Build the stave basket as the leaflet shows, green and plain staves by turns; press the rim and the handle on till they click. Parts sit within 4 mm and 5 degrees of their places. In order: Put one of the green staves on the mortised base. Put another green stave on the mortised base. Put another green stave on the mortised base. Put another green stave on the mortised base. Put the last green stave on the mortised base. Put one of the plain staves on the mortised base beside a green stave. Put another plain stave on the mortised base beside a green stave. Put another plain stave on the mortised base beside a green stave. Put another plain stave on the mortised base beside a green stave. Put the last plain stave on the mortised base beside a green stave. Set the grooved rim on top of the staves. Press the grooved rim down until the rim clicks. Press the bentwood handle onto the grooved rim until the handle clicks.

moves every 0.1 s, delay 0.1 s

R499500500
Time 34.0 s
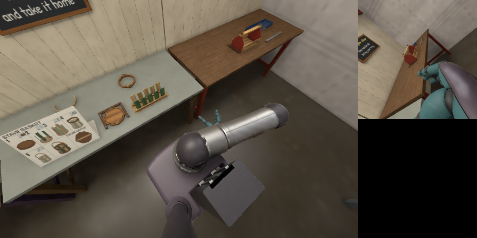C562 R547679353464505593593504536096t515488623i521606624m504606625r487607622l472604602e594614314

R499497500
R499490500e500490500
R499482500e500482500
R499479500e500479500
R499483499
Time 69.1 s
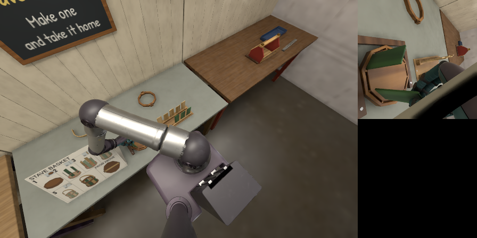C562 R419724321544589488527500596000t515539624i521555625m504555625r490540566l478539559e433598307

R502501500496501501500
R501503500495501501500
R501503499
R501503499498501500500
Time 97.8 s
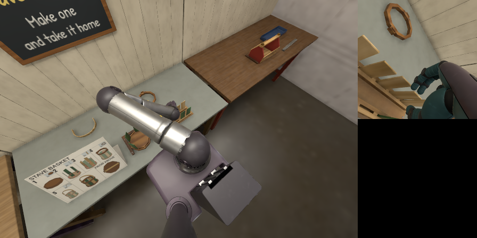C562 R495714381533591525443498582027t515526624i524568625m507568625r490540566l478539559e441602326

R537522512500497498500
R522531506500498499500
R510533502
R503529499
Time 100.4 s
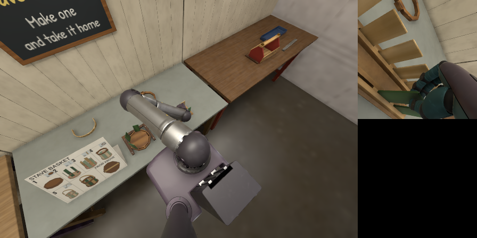C562 R510728386535590527439500579000t515539624i522554625m504554626r490540566l478539559e449619337

R492459492500498501500e489467490
R478469480500496501500
R465484469501495501500
R456496461501494500500
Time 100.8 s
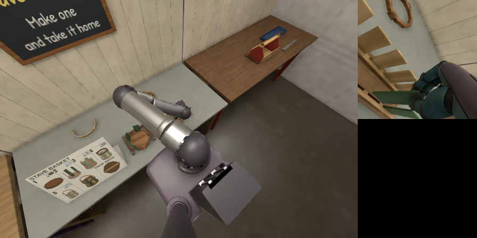C562 R505716382533590528437499577000t515539624i522554625m504554626r490540566l478539559e443610330

R453500459501494501500e472492453
R453500458500494501500e473490448
R454500458500495501500e477488447
R454500458501495501500
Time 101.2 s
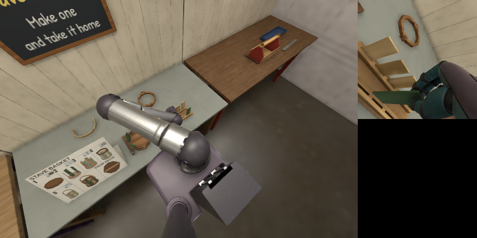C562 R490715370531590531432498573000t515539624i522554625m504554626r490540566l478539559e436607318

R453500459501494501500
R454501459501494501500
R453500459500494501500
R454500459500494501500e495483443
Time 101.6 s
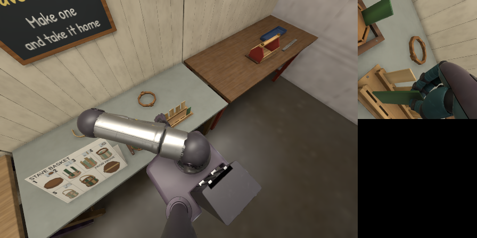C562 R470715353527590535426496567000t515539624i522554625m504554626r490540566l478539559e429600293

R453500459500494501500
R454500459501494501500
R454501459501494501500
R456505461501494501500
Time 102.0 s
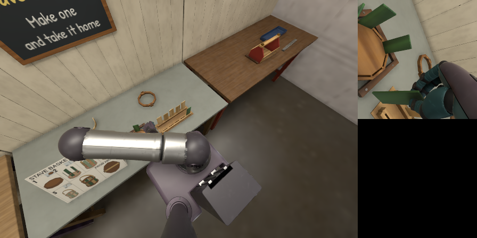C562 R453715339523590537421495562000t515539624i522554625m504554626r490540566l478539559e429594273

R461511465500495501500
R475519476500496501500
R489523488
R498517497
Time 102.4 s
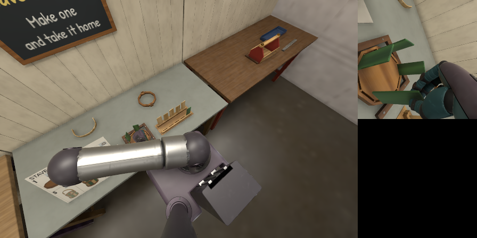C562 R441719328521590539418494557000t515539624i522554625m504554626r490540566l478539559e430595264

R501508500500499500500
hold
R501500500
hold
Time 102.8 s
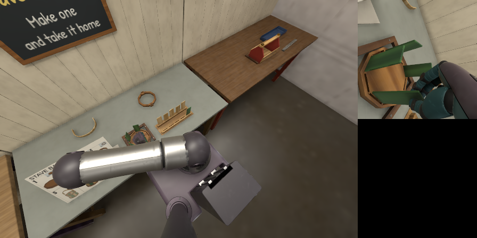C562 R440724327520590539417494556000t515539624i522554625m504554626r490540566l478539559e430600263

R501500500
R501502500502498498500
R500503499504496497500
R500504498
R500503499
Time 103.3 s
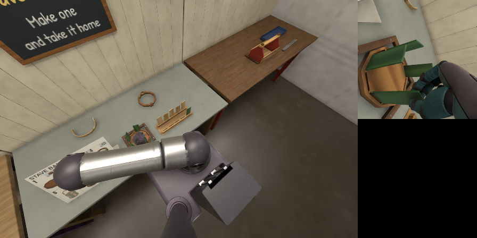C562 R440724327521588542416494554000t515539624i522554625m504554626r490540566l478539559e430601261

R501504500501500499500
R501504500
R501506500e500507497
R501507500e500508496
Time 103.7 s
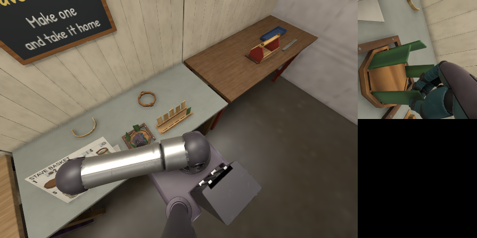C562 R439726327522587544415495553000t515539624i522554625m504554626r490540566l478539559e430603259

R502509500
R502508500
R502506500
hold
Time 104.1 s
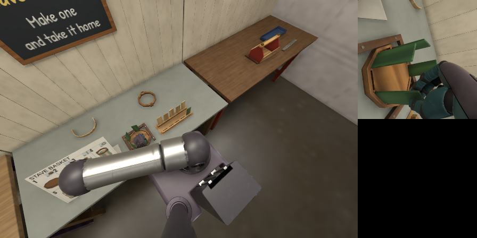C562 R439729327522587544415495553000t515539624i522554625m504554626r490540566l478539559e430607258

hold
hold
hold
Rt499501500i499500501m500501500
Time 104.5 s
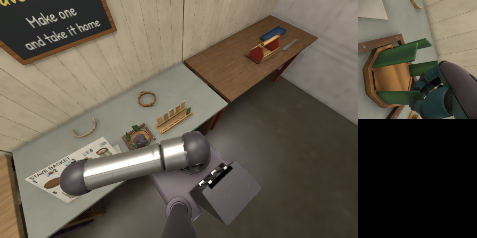C562 R439730327522587544415495553000t514539624i522554625m504554626r490540566l478539559e430607259

R501498500t500501500i499500500m500501500
R501488500t500499500i500501500
R502477501t500497500i501503499m500502500
R504464502500501500500t500495500i500505500m499504500
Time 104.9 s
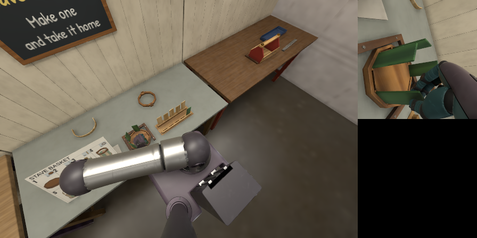C562 R439729327522587544415495553002t514538624i521555625m504555626r490540566l478539559e430606258

R509458506t501488500i501511500m500512500
R521465517499503500500m502511500
R534479529499504500500i501507500
R544492537499506500500
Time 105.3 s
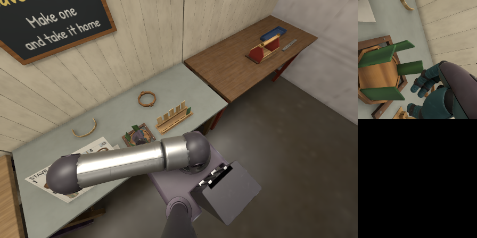C562 R444715331523587543417495555025t515527624i523566625m505567626r490540566l478539559e430593265

R548498540499506500500i501501500
R549499539499506500500m501500499e494517551
R549499539499505500500e497519552
R549499539499505500500
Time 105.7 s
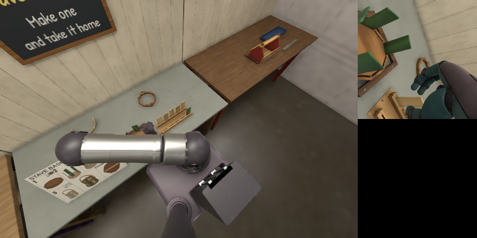C562 R458714343526588540420496560028t515525624i524568625m506568625r490540566l478539559e428596279

R549500539499506500500
R548500540499506500500
R548500540499506500500
R548500539499505500500e515518553
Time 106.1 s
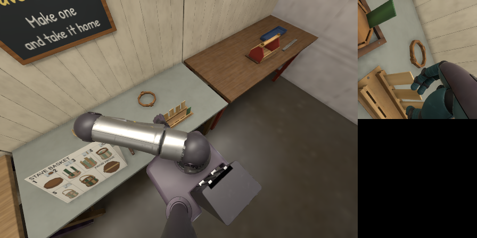C562 R475714357529588537425497566028t515525624i524568625m506568625r490540566l478539559e430603299

R549499539499505500500
R549499539500505500500
R549499540500506500500
R549500539499506499500
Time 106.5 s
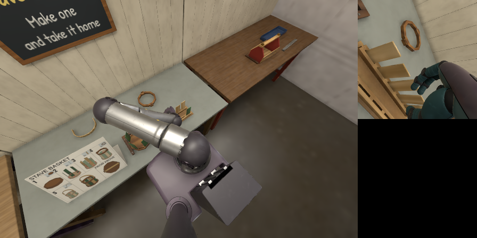C562 R494714373531589534430498571028t515525624i524568625m506568625r490540566l478539559e438610323

R548500539499506499500e528509542
R548500539499506500500e531511540
R546501538500505500500
R539511532500505500500
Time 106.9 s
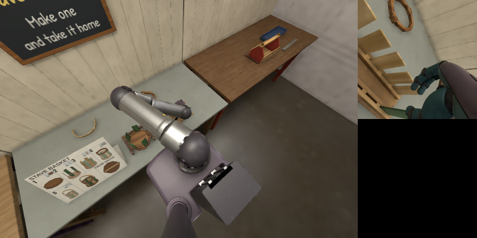C562 R509714385534589530434499576028t515525624i524568625m506568625r490540566l478539559e446612335

R530522523
R517530513500502500500
R508533505
R502528500500501500500
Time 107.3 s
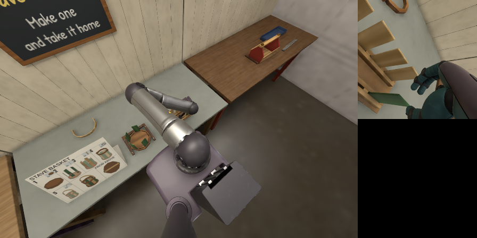C562 R521723395535589528438500579028t515525624i524568625m506568625r490540566l478539559e457622345

R501521499e501519498
R500511499e499510498
R500505499e498505498
hold
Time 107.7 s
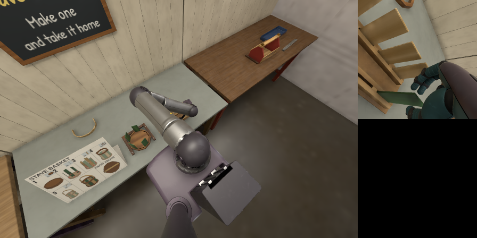C562 R521729395536589528439500579028t515525624i524568625m506568625r490540566l478539559e457626345

hold
hold
Rt501508500i497493500m498493500
Rt501514500i498491500m497490501
Ri498491500m498490501
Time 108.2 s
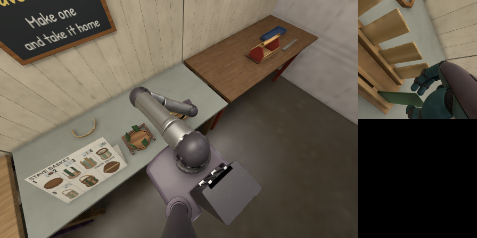C562 R521729395536589528439500579020t515529625i522564625m505564625r490540566l478539559e457626345

Ri499491500m500492500
Ri499495500
Ri500497500
Rt500502500i500498500
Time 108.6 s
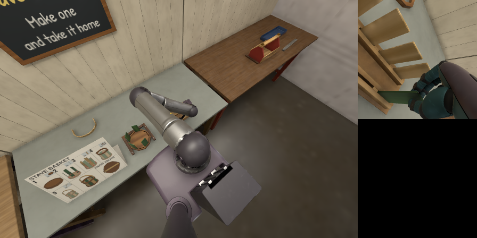C562 R521729395536589528439500579002t516538625i521555626m504555626r490540566l478539559e457626345

Rt499503499m499498499
Rt499504499i500497499
Rt499505498i500496498m499497498
Rt499506498m500497498
Rm501497499
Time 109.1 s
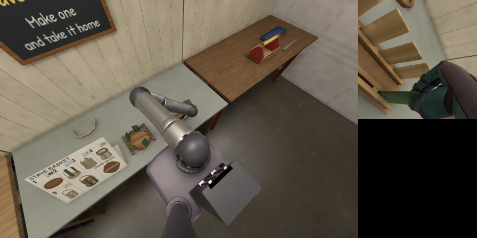C562 R521729395536589528439500579001t515538624i521554625m503554625r490540566l478539559e457626345

Rt499507498m502498499
R501498499t499508498m503498500
R501488500
R500476500500499500500
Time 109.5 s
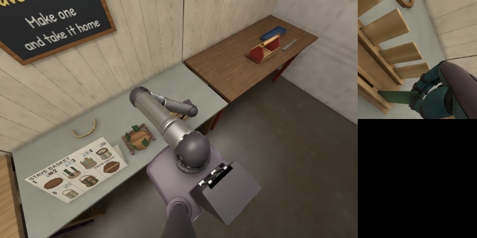C562 R521729395536589528439500579000t515539624i521554625m506555626r490540566l478539559e457626344

R497463498500495500500
R491456493500490500500
R476461484500484501500e484477487
R461471475500480501500e477484478
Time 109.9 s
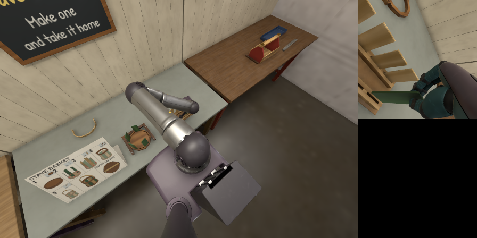C562 R519716394534589531433500574000t515540625i521555625m506555626r490540566l478539559e455617344

R451480469500478501500e473488472
R448482467500477501500e473488470
R448482467500477502500
R448482468500477502500e475488465
